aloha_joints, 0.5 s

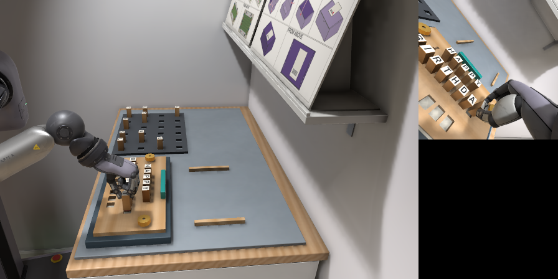R joints 143 116 57 117 -112 -77 15, 393 -430 87, 1 0 -100, 98 -18 1, 5, tips 13 26 104, 13 51 105, 6 38 53, -8 36 47. Torso joints 749. Base. Camera 389 -1061 552, 26 84 -47, 96 -28 3
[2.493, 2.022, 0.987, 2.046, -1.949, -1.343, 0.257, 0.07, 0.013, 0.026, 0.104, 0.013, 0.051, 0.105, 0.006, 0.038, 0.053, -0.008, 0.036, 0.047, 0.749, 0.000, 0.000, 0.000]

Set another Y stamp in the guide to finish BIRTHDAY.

[2.476, 2.047, 0.963, 2.056, -1.979, -1.301, 0.261, 0.00, 0.014, 0.040, 0.100, 0.015, 0.037, 0.100, 0.006, 0.037, 0.054, -0.008, 0.035, 0.047, 0.749, 0.000, 0.000, 0.000]
